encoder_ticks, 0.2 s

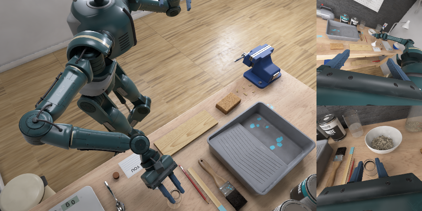R joints 90 105 -107 115 -153 47 76, 414 -600 93, 66 -49 -58, -59 -81 1, 34. L joints 59 33 -9 133 -80 87 25, 325 74 367, 21 -89 -40, -92 -32 23, 110. Torso joints 405. Camera 392 -848 871, -9 61 -79, 99 15 0
3069,3239,835,3352,308,2581,2917,34,2717,2419,1944,3565,1136,3039,2328,110,405

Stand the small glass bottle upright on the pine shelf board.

3069,3239,835,3352,308,2581,2917,0,2717,2419,1944,3565,1136,3039,2328,110,405
